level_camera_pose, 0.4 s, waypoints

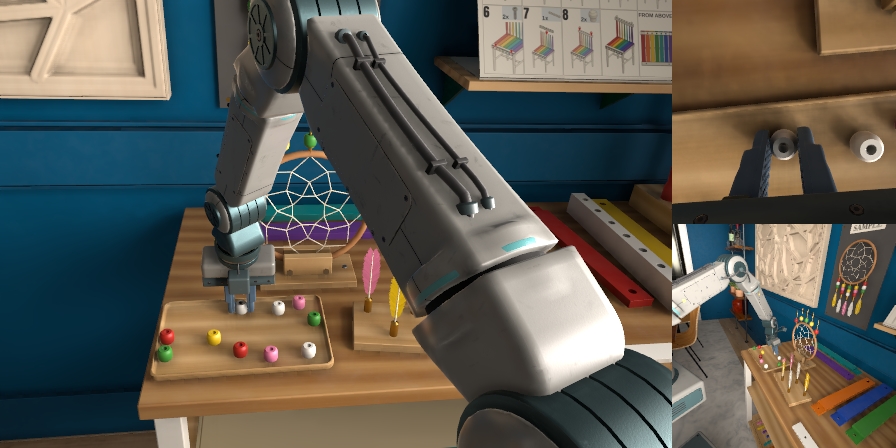R -133 567 748, -4 97 24, 99 0 14, 20. Base. Camera 590, 2 48 88, 100 -5 0
R467642437496597524599500514020 B500500500

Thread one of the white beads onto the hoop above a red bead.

R467635437496597524599500514010
